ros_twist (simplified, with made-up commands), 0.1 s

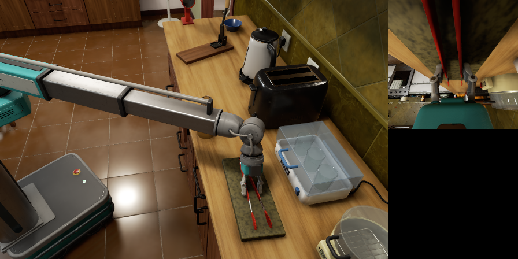R 452 -1004 37, -26 -34 -90, 80 -60 0, 35. Camera -23 -1247 785, 50 52 -69, 72 -69 0

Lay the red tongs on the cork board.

twist: {linear: {x: 0.000, y: 0.000, z: 0.000}, angular: {x: 0.00, y: 0.00, z: 0.00}}
gripper: {position: 0.062}
